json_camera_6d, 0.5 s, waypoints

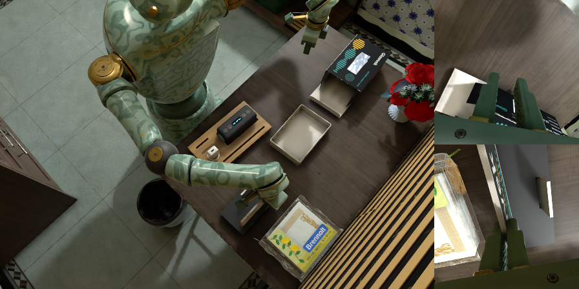R 142 162 976, 7 37 93, -72 -63 30, 4. L 322 -343 1142, 6 37 93, 38 -87 32, 20. Base. Camera 1857, -6 -37 -93
{"right": {"position": [0.142, 0.162, 0.976], "rotation": [-0.692, 0.686, -0.224, -0.719, -0.626, 0.302], "gripper": 0.004}, "left": {"position": [0.322, -0.343, 1.142], "rotation": [-0.922, -0.333, 0.196, 0.382, -0.866, 0.322], "gripper": 0.020}, "base": [0.000, 0.000, 0.000]}

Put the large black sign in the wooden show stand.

{"right": {"position": [0.134, 0.124, 0.915], "rotation": [-0.697, 0.682, -0.223, -0.714, -0.629, 0.308], "gripper": 0.000}, "left": {"position": [0.322, -0.343, 1.142], "rotation": [-0.922, -0.333, 0.196, 0.382, -0.866, 0.322], "gripper": 0.020}, "base": [0.000, 0.000, 0.000]}
